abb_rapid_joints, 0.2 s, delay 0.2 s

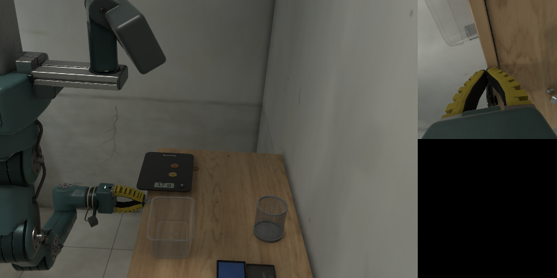R joints -98 -19 44 48 -88 -96 18, 190 335 4, 100 3 0, 0 0 -100, 0. Torso joints 237. Base. Camera 386 -644 775, -1 87 -49, 100 4 5
MoveAbsJ [-97.6,-19.0,43.7,47.8,-88.0,-95.7,17.7], vmax, fine, tool0;
g_MoveTo 0.0;
Set_torso [236.6];
Set_base [0.0,0.0,0.0];

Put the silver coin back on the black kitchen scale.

MoveAbsJ [-97.6,-21.7,47.6,52.1,-88.6,-96.0,12.2], vmax, fine, tool0;
